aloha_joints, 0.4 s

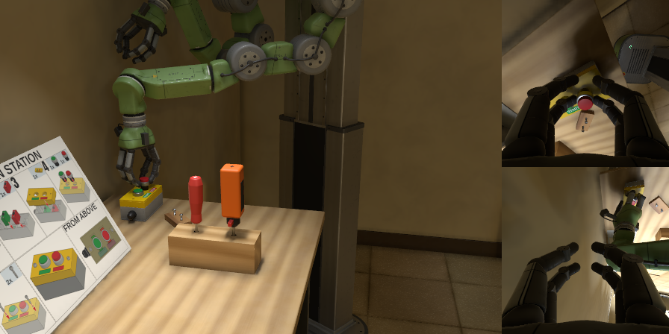R joints -3 -32 87 98 114 149 5, 481 -196 405, 64 -4 -77, -29 91 -29, 18, tips 18 -17 147, 18 17 146, -18 17 147, -18 -17 147. L joints -33 25 48 13 32 -106 68, 540 -89 83, -1 3 -100, -100 -3 1, 19, tips 19 18 147, 18 -18 147, -18 -19 147, -18 19 147. Torso joints 820. Base. Camera 1309 1132 579, -66 -68 -31, -72 70 0
[-0.568, 0.443, 0.840, 0.222, 0.565, -1.851, 1.181, 0.15, 0.019, 0.018, 0.147, 0.018, -0.018, 0.147, -0.018, -0.019, 0.147, -0.018, 0.019, 0.147, -0.057, -0.563, 1.511, 1.717, 1.986, 2.603, 0.090, 0.14, 0.018, -0.017, 0.147, 0.018, 0.017, 0.146, -0.018, 0.017, 0.147, -0.018, -0.017, 0.147, 0.820, 0.000, 0.000, 0.000]

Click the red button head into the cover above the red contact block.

[-0.567, 0.439, 0.847, 0.223, 0.568, -1.854, 1.181, 0.29, 0.019, 0.026, 0.147, 0.018, -0.026, 0.147, -0.018, -0.005, 0.139, -0.018, 0.003, 0.138, -0.057, -0.564, 1.511, 1.718, 1.986, 2.604, 0.089, 0.15, 0.018, -0.017, 0.147, 0.018, 0.017, 0.147, -0.018, 0.017, 0.147, -0.018, -0.017, 0.147, 0.820, 0.000, 0.000, 0.000]
